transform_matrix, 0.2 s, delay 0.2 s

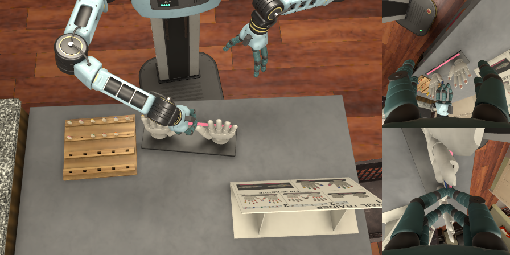R 488 -30 152, -14 37 -92, -93 28 25, 0, tips 18 -4 129, 19 7 130, -19 4 130, -19 -5 130. L 344 175 275, 15 -21 -96, 81 58 0, 112, tips 18 66 131, 19 -66 131, -19 -66 131, -19 66 131. Base. Camera 994 -103 1445, -35 6 -93, 16 99 0
right matrix: -0.350 -0.926 -0.140 0.488 -0.885 0.277 0.375 -0.030 -0.308 0.255 -0.917 0.152; gripper: 0.000; thumb: 0.018 -0.004 0.129; index: 0.019 0.007 0.130; middle: -0.019 0.004 0.130; ring: -0.019 -0.005 0.130
left matrix: -0.562 0.813 0.152 0.344 0.785 0.582 -0.215 0.175 -0.263 -0.002 -0.965 0.275; gripper: 0.112; thumb: 0.018 0.066 0.131; index: 0.019 -0.066 0.131; middle: -0.019 -0.066 0.131; ring: -0.019 0.066 0.131
base: 0.000 0.000 0.000

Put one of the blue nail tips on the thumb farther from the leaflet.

right matrix: -0.350 -0.926 -0.140 0.487 -0.885 0.278 0.374 -0.035 -0.308 0.255 -0.917 0.142; thumb: 0.018 0.019 0.114; index: 0.019 -0.031 0.098; middle: -0.019 -0.034 0.098; ring: -0.019 0.032 0.099
left matrix: -0.562 0.813 0.152 0.343 0.785 0.582 -0.213 0.175 -0.262 -0.001 -0.965 0.275
